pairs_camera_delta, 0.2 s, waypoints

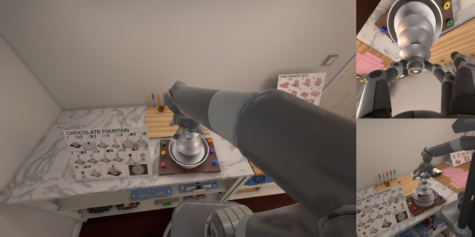R 61 41 654, 19 37 91, -85 -40 34, 40, tips 0 -33 176, 30 95 176, 0 31 178, -30 95 176. Base. Camera 782, 0 -70 -71

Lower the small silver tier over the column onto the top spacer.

position x=+0 y=+1 z=+1 rotation rx=-0.1 ry=+0.0 rz=+0.1 grip=+3 thumb thumb_x=+0 thumb_y=-2 thumb_z=+0 index index_x=+0 index_y=+0 index_z=+0 middle middle_x=+0 middle_y=+2 middle_z=+0 ring ring_x=+0 ring_y=-1 ring_z=+1
